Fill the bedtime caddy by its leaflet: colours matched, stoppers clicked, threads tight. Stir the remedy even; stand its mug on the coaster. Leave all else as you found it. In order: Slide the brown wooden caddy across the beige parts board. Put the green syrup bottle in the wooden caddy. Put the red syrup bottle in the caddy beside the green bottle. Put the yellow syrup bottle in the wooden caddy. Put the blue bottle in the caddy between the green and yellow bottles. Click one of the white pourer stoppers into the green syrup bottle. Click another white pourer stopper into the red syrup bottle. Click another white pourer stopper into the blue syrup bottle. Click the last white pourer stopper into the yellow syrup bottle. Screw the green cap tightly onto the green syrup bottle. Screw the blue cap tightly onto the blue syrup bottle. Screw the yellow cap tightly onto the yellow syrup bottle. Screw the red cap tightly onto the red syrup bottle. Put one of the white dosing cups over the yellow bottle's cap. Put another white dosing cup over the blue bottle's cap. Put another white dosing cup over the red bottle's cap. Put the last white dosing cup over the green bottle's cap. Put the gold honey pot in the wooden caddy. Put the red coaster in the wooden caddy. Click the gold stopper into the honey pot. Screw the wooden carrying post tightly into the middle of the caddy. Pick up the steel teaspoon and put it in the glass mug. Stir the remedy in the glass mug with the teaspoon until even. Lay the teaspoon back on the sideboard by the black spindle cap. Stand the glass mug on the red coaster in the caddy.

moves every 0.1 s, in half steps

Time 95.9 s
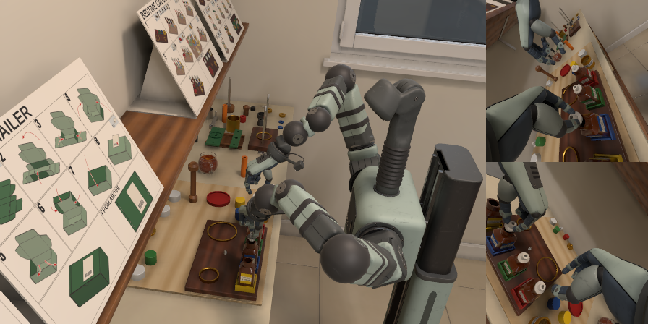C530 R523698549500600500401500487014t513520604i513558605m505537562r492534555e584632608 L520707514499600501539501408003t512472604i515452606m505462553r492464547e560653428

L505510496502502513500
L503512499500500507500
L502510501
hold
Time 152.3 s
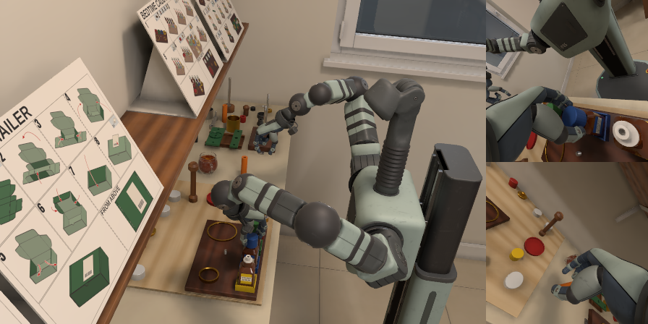C530 R531698608501600500403501526014t513520604i513558605m505537562r492534555e605653641 L520711513500600500436500424041t513488604i520434605m505434605r491464549e549649444

L503498499500396500500t500501500r500501504e529544413
L502498501501390498500t500499500r500501504
L500498500503388499500
L502498501502390501500r501501502
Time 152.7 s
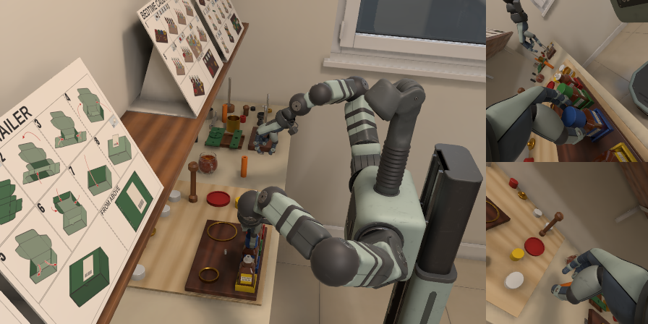C530 R531697608501600500403501526014t513520604i513558605m505537562r492534555e605653641 L520711513500600500510500401043t513489604i520433605m505433605r491466554e556656428

L502498501500388500500
L500498500501386498500
L500498500501388498500e507434570
L500500500500388500500e494430599
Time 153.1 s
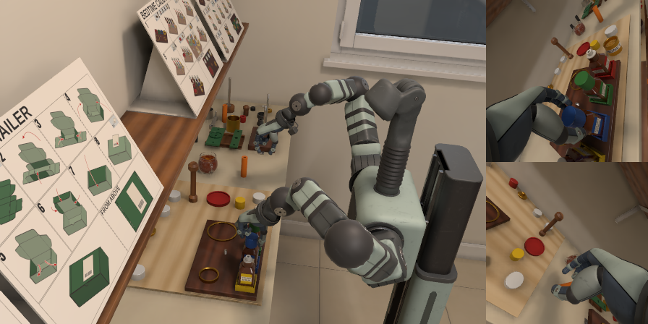C530 R531698608501600500403501526014t513520604i513558605m505537562r492534555e605653641 L520711513500600500581500441043t513489604i520433605m505433605r492466555e561645435

L500500500500388500500
L502498501500388500500
L502498501500388500500
L501500498500384500500e520464650
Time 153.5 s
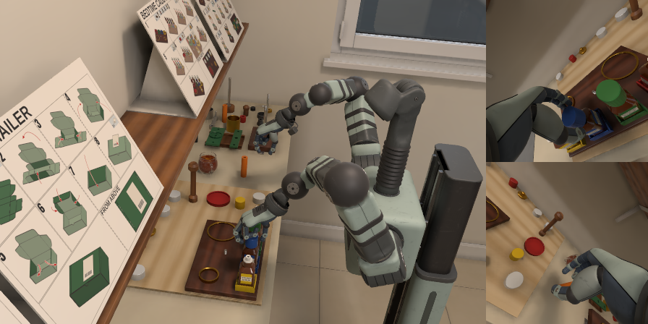C530 R531698608501600500403501526014t513520604i513558605m505537562r492534555e605653641 L520711513499600500598501520043t513489604i520433605m505433605r492466555e562631464

L502500497500386500500e529480643
L502500497500390500500e530494630
L502500497500392500500t500498500i500502500m500502500e526508620
L501500498500406500500t500495500i500505500m500505500
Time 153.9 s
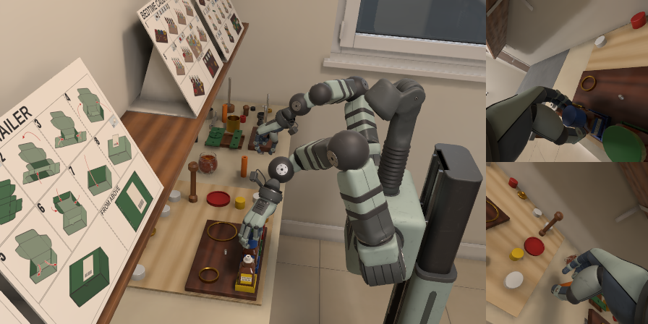C530 R531698609501600500403501526014t513520604i513558605m505537562r492534555e605653641 L520711513499600500550500587042t513488604i520433605m505433605r492466555e568629492

L501498498500426500500t500495500e497522568
L500500496501448498500t500495500i500505500m500505500e502516548
L502500497500470500500t500496500i500505500m500505500
L504500498500486500500t500496500i500505500m500505500
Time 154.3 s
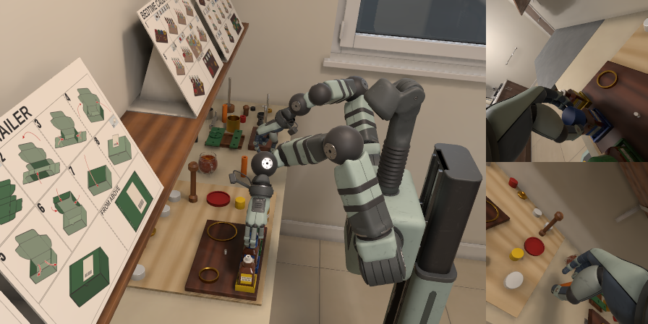C530 R531698608501600500403501526014t513520604i513558605m505537562r492534555e605652641 L520711513500600500510500599031t513483605i520440605m505440605r492466555e568633503

Lt500501500i500505500m500505500
Lt500497499i500501499m500501499
Lt501489498i499503499m500503498r500500499
Lt501482496i499505499m500505498r500500497
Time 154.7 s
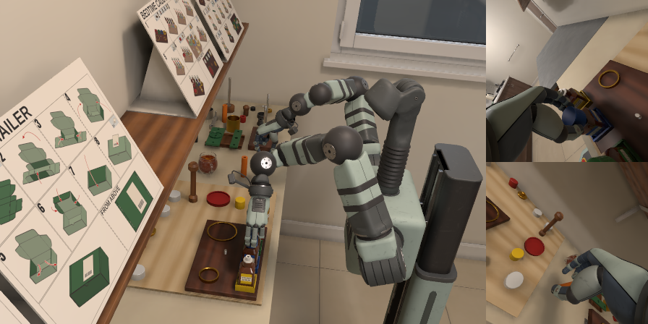C530 R531698608501600500403501526014t513520604i513558605m505537562r492534555e605653641 L520711513500600500508500600029t513483604i520441605m505441605r492466555e568633503

Lt501482496i499507499m500507498
Li499509498m500509498
Li499510498m500509497r500500498
Lr500500498
Li499509498r500500498
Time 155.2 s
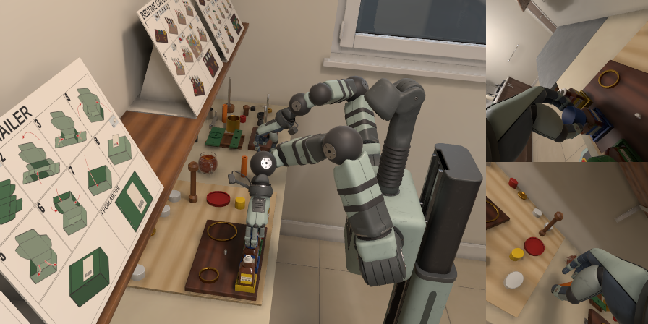C530 R531698608501600500403501526014t513520604i513558605m505537562r492534555e605653641 L520711513500600500508500600026t513481604i520442605m505442605r492466551e568633503

L501498498502506501500t502483496r500500498
L501500498502518501500
L501500498500534500500r500499498
L503502499500552500500
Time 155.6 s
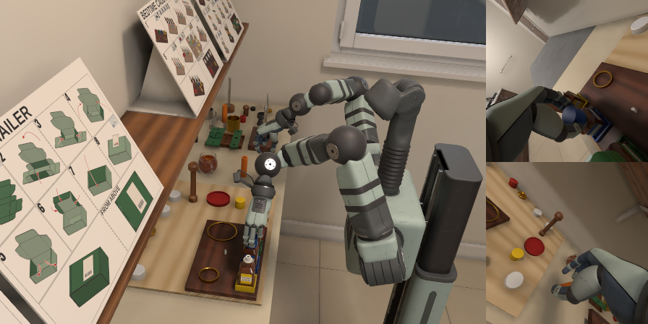C530 R531698608501600500403501526014t513520604i513558605m505537562r492534555e605653641 L520711513500600500527500596026t513481604i520442605m505442605r492466548e569631501

L503502499500572500500e509478442
L503502499502588501500e503478420
L501502498502598501500m500508498r499499499e491486402
L503502499500600500500e475498387
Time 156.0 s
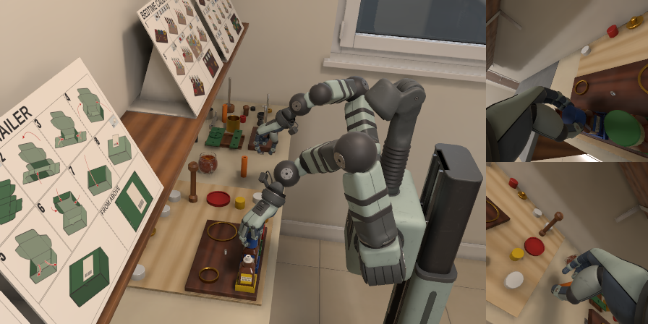C530 R531698608501600500403501526014t513520604i513558605m505537562r492534555e605653641 L520711513499600500581500559026t514481604i520442605m505442605r492465547e570627484

L503502499500600500500e457518374
L503502499500600500500e460532364
L504502498500600500500e459552359
L504502498500602500500
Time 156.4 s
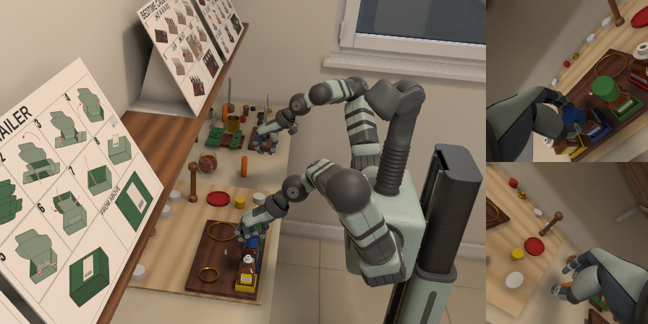C530 R531698608501600500403501526014t513520604i513558605m505537562r492534555e605653641 L520711513499600500599501487026t514481604i520442605m505442605r491464547e562633456

L502504497500600500500e475580366
L502502497500600500500
L502502497498600499500
L501502498498602499500t500484496r500499500
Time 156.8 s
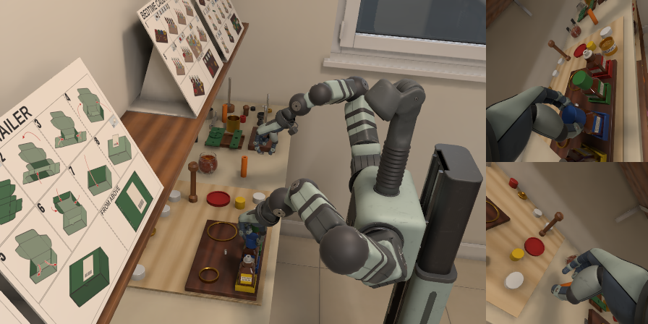C530 R531698608501600500403501526014t513520604i513558605m505537562r492534555e605653641 L520711513499600499564500423026t514481604i520442605m505442605r491464547e559650431

L501502498500602500500
L501502498500602500500
L501502498500600500500
L501502498500602500500
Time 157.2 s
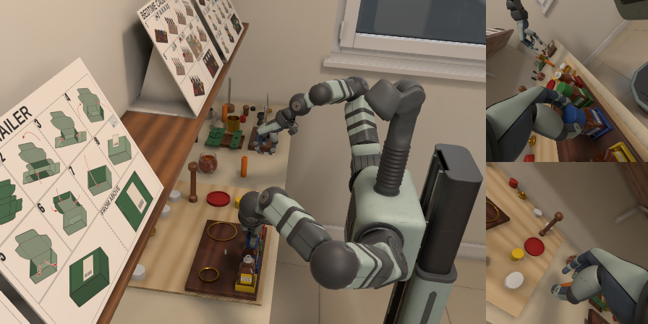C530 R531698608501600500403501526014t513520604i513558605m505537562r492534555e605653641 L520711513499600500493500400026t514481604i520442605m505442605r491464547e555657428

L501502498499600502500
L501502498497600501500
L502502497498588499500
L501502498498572499500
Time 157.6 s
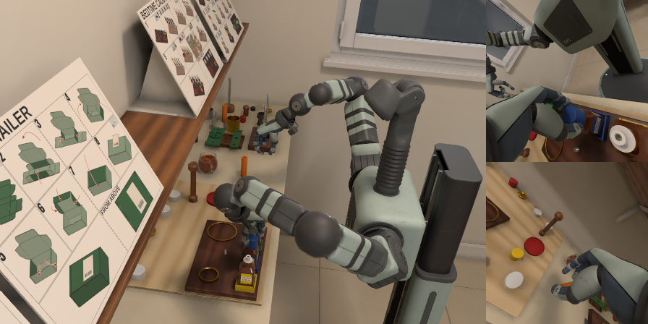C530 R531698609501600500403501526014t513520604i513558605m505537562r492534555e605653641 L520711513499600500431500428026t513481604i520442605m505442605r491464547e548650443

L502502497499554502500t500492498i499505499m500504499
L504502498499536502500t501500500i500501500m500501500
L502502497497520501500t500501500i500499500m500499500
hold
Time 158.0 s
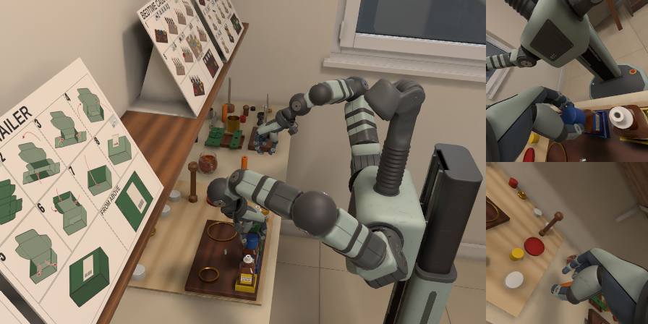C530 R531698608501600500403501526014t513520604i513558605m505537562r492534555e605653641 L520712513499600500416499446030t514483605i520440606m505440605r491464547e547645453

L501500498500494500500t499500500i500499500m500499500
L503498499500482500500t500501500i500499500m500499500
L503498499500462500500t500505500i500494500m500495500
L503498499500440500500t500507500i500493500m500491500r500501504
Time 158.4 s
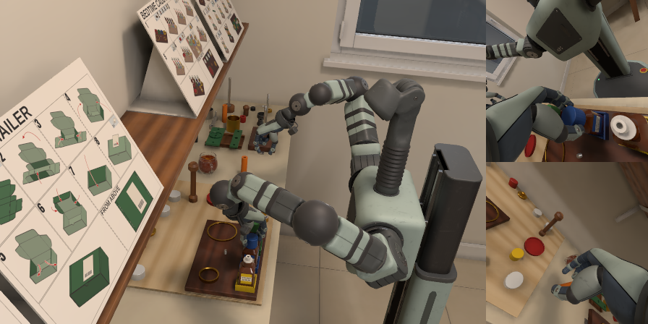C530 R531698608501600500403501526014t513520604i513558605m505537562r492534555e605653641 L520711513499600500429499430036t513485605i521437606m505437606r491464547e547648448

L503498499501420498500t500505500m500494500e513548417
L503498499501402498500t500502500r500501504
L501498498500392500500r500501504
L503496499502390501500r500501504
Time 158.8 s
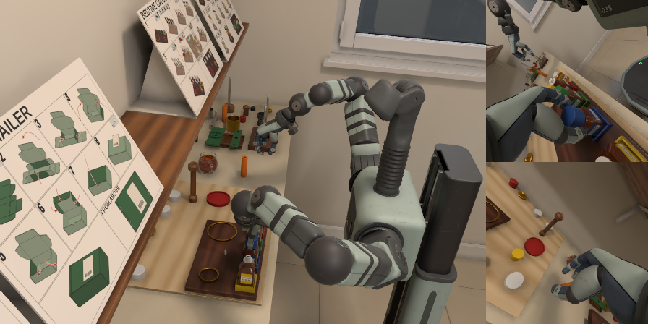C530 R531697608501600500403501526014t513520604i513558605m505537562r492534555e605653641 L520711513499600499495499400043t513489605i521433606m505432606r491465553e553656431

L502496501503390499500i499500500
L501498503501390498500
L499500502500390500500e512458526
L500500500500390500500
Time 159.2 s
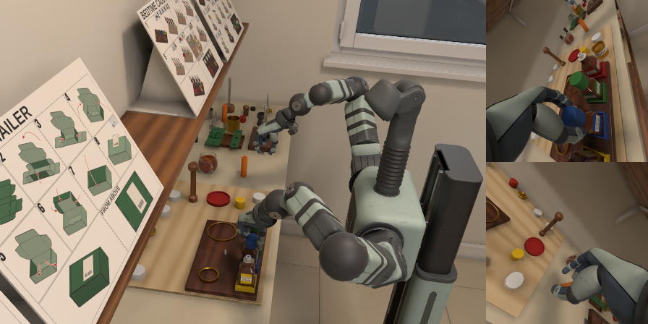C530 R531698608501600500403501526014t513520604i513558605m505537562r492534555e605653641 L520711513499600500570500429043t513489605i520433606m505432606r491466555e559652429

L500498500501390498500
L502498501500390500500
L502498501500390500500
L501500498502390501500e507446644
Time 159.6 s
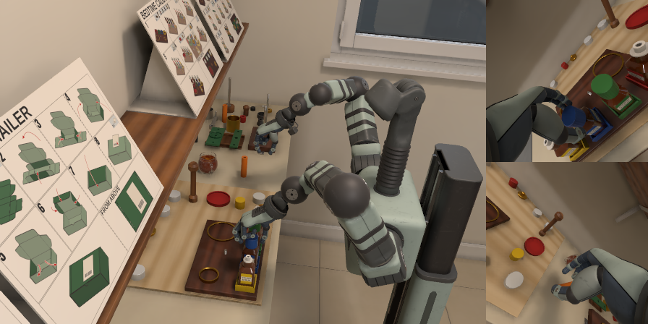C530 R531698608501600500403501526014t513520604i513558605m505537562r492534555e605653641 L520711513500600500600500503043t513489605i520433606m505432606r491466555e561634453

L501500498502388501500e509464645
L501502498500388500500e526474644
L501500498500390500500e531488635
L502498497500392500500e526504620
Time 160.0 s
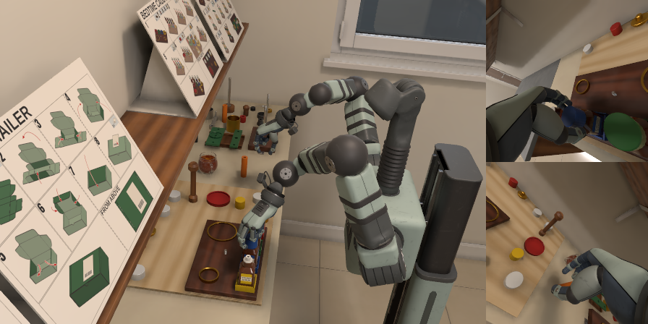C530 R531698609501600500403501526014t513520604i513558605m505537562r492534555e605653641 L520712513499600500565500576043t513489605i520433606m505432606r491466555e566629484

L502498497500402500500t500496500i500504500m500504500e512516600
L501500498500418500500t500495500i500505500m500506500e503522576
L502500497500440500500t500495500i500505500e501520557
L502498497500462500500t499495500i500506500m500506500
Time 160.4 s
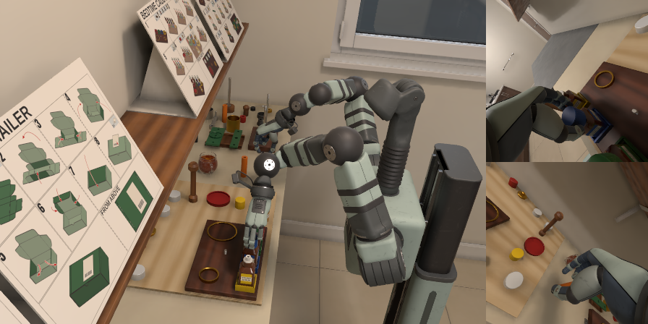C530 R531698609501600500403501526014t513520604i513558605m505537562r492534555e605653641 L520712513499600500515501599034t513484605i520438606m505438606r491466555e568632501

L502498497500478500500t499496500i500506500m500506500
Lt500496500i500506500m500506500
Lt500499500i500502500m500501500
Lt501492499i500503499m500503499
Lt502485496i499506498m500506497r500500498
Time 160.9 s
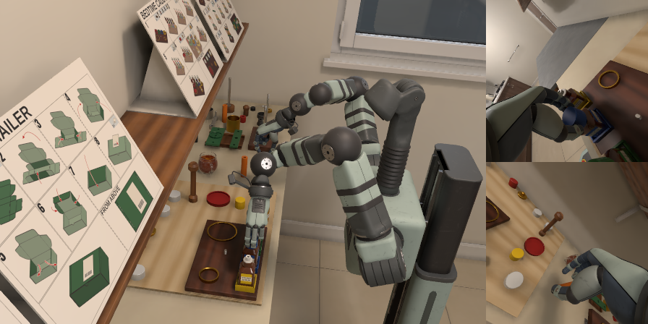C530 R531698608501600500403501526014t513520604i513558605m505537562r492534555e605653641 L520712513499600500509500600029t512484605i520442606m505442606r491466555e567633503

Lt502480495i499508498m500508497
Lt502482495i499509498r500500498
Lt502482496i499510498m500509497r500500498
Lr500500498
L501500498502506501500r500500498
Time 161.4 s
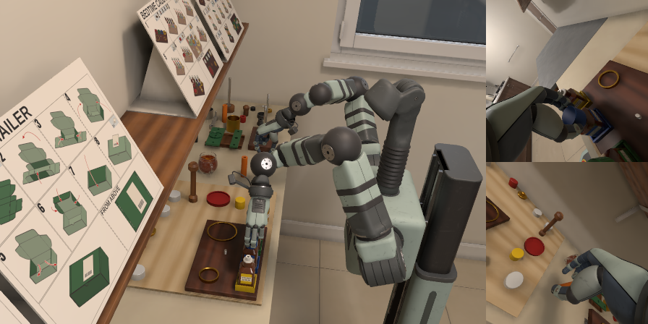C530 R531698608501600500403501526014t513520604i513558605m505537562r492534555e605653641 L520712513499600500509501600027t513482605i520442606m505442605r491466552e567633503

L501500498502516501500
L502502497500534500500t501482495r500499498
L501504498500552500500
L501504498502572501500
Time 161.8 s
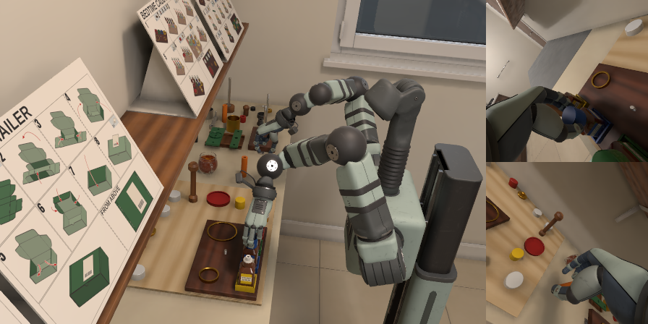C530 R531698609501600500403501526014t513520604i513558605m505537562r492534555e605653641 L520712513499600500532501595026t513482605i520443606m505443605r491465549e569630498

L501504498502588501500r500499498e507476422
L500504500500596500500e484486402
L500504500500600500500e472500388
L502504501500602500500e467514373
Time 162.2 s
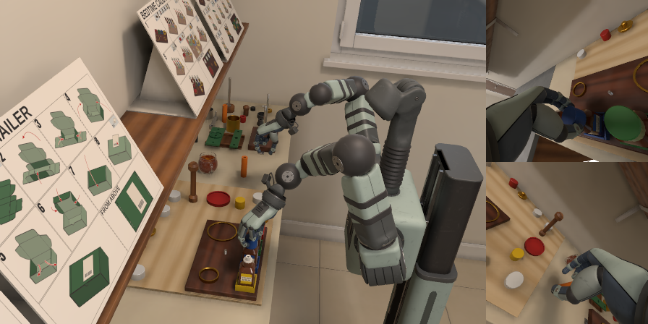C530 R531698608501600500403501526014t513520604i513558605m505537562r492534555e605653641 L520712513499600500586501552026t513482604i520443606m505443605r491464548e568627478

L502504501500602500500e457534362
L502502501500604500500
L503504499501602498500e475562359
L503504499502602501500
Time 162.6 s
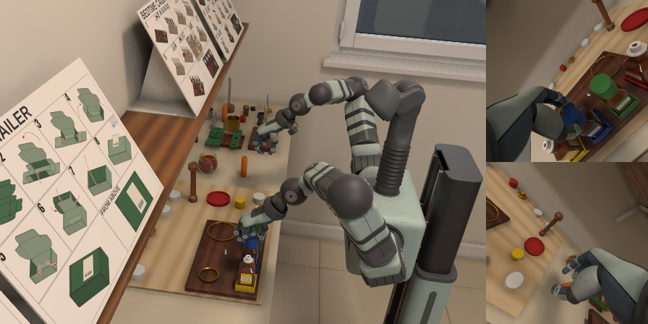C530 R531698608501600500403501526014t513520604i513558605m505537562r492534555e605653641 L520711513500600501595500469026t513482604i520443606m505443605r491464548e561640442

L503502499502602501500
L503502499500602500500
L503504499500602500500
L503504499500604500500
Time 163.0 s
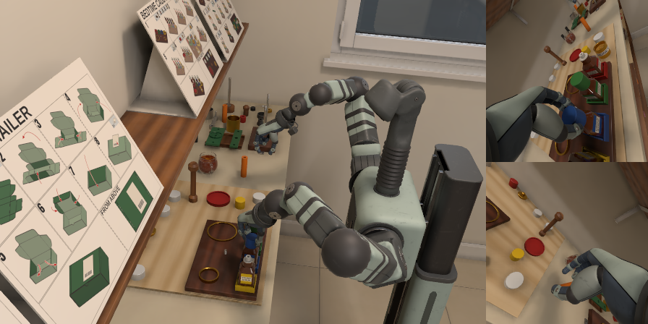C530 R531697608501600500403501526014t513520604i513558605m505537562r492534555e605653641 L520712513500600500556500417026t513482604i520443606m505443605r491464548e559652429

L503502499500602500500
L503502499500602500500
L503504499500602500500
L503504499500602500500
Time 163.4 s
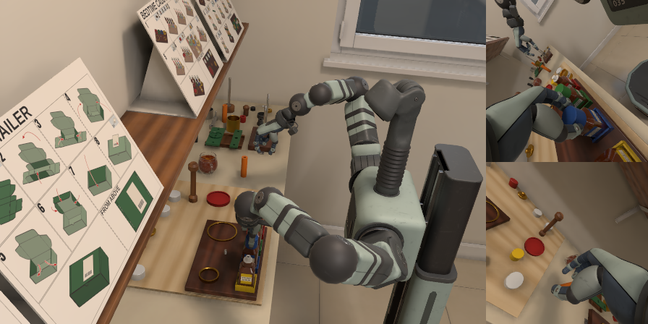C530 R531698608501600500403501526014t513520604i513558605m505537562r492534555e605653641 L520712513500600500483500401026t513482604i520443606m505443605r491464548e553655432

L503504499500598500500
L503502499500590500500
L504502498498574499500
L504502498498556499500t500491498i499505499m500504499
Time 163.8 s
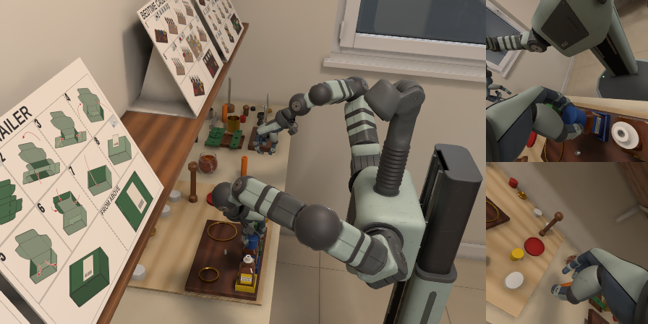C530 R531698608501600500403501526014t513520604i513558605m505537562r492534555e605653641 L521712513500600499424500435027t513482604i520443606m505443605r491464548e548646451

L504502498500538500500t500499500i500501500m500501500
L502502497500522500500t500501500i500499500m500499500
hold
L501502498500496500500i500498500m500498500
